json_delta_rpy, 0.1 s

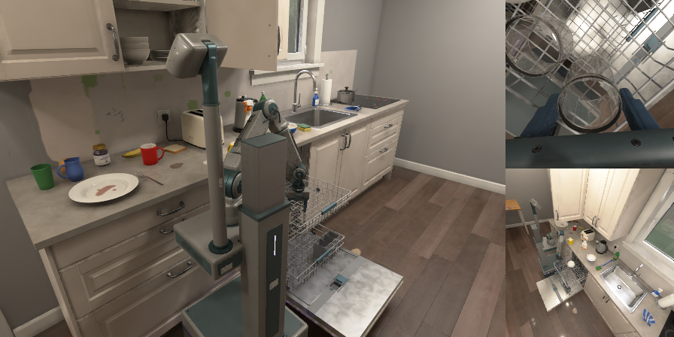R 41 -419 681, 0 0 -100, -66 -75 0, 72. Base. Camera -805 620 1508, 69 -60 -40, -66 -75 -1

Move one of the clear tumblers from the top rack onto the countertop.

{"arm": {"position": {"x": 0.1, "y": -0.1, "z": 19.1}, "grip": 0.56}}
